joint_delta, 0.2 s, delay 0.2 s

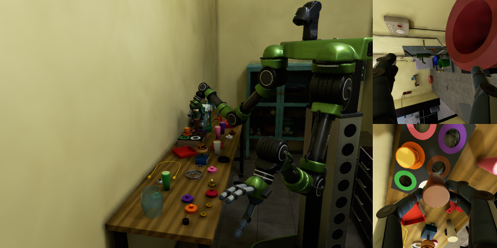R joints 64 38 86 37 -102 129, 400 -725 167, 0 0 -100, -100 -4 0, 36, tips 0 -26 145, 12 26 146, -12 27 146. L joints 30 14 122 0 -105 0, 586 510 231, 82 47 -33, -29 -16 -94, 126, tips 0 75 145, 12 -74 147, -12 -74 147. Torso joints 566. Base. Camera 815 1122 690, -17 -94 -28, -98 19 -5

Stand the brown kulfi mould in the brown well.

R518517470503504478485t500509498i500492498m500493498 L500500499500500500500 B500500500
